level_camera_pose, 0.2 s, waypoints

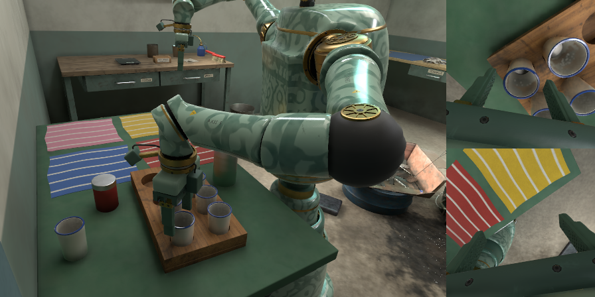R -157 235 1183, -5 100 -1, -11 0 99, 110. L -68 397 464, 0 100 1, 30 -1 95, 72. Base. Camera 1297, 3 45 89, 100 -6 0
R461559546495600499489500599110 L483599366500600501530499595072 B500500500

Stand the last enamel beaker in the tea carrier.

L476593365500600501523499597072
